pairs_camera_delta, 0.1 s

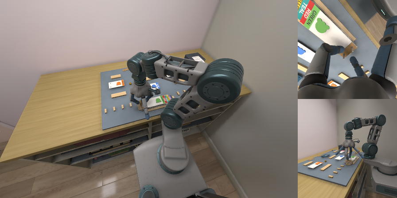R -42 12 631, 0 60 80, -96 23 -17, 31, tips 0 -25 158, 124 0 138, 0 24 158, -124 0 138. Base. Head -17 53. Camera 1545, 0 -60 -80

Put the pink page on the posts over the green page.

position x=+7 y=-25 z=-15 rotation rx=+0.0 ry=+0.6 rz=+0.8 grip=+21 thumb thumb_x=+0 thumb_y=-10 thumb_z=+0 index index_x=+0 index_y=+0 index_z=-1 middle middle_x=+0 middle_y=+11 middle_z=+0 ring ring_x=+0 ring_y=+0 ring_z=-1 | base forward=+0 left=+0 turn_left=+0.0
